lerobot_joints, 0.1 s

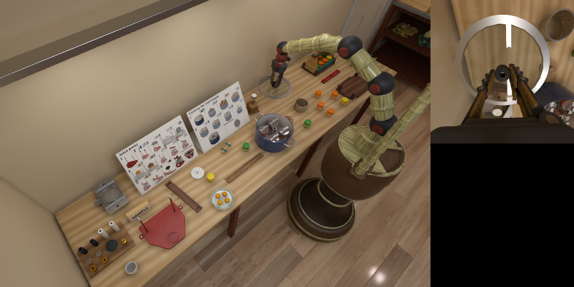R joints 3 32 25 67 0 55 -89, 735 -34 176, 1 0 -100, -100 7 -1, 34. Torso joints 246. Base. Camera 13 1230 1435, 41 -40 -82, -69 -72 0
{"j1.pos": 2.8, "j2.pos": 32.1, "j3.pos": 24.6, "j4.pos": 67.3, "j5.pos": 0.0, "j6.pos": 55.0, "j7.pos": -88.7, "grip.pos": 26, "t1.pos": 246.5, "forward.pos": 0.0, "left.pos": 0.0, "turn_left.pos": 0.0}

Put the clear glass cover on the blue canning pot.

{"j1.pos": -0.6, "j2.pos": 25.4, "j3.pos": 25.9, "j4.pos": 73.2, "j5.pos": 0.0, "j6.pos": 54.8, "j7.pos": -85.3, "grip.pos": 0, "t1.pos": 246.5, "forward.pos": 0.0, "left.pos": 0.1, "turn_left.pos": 0.0}
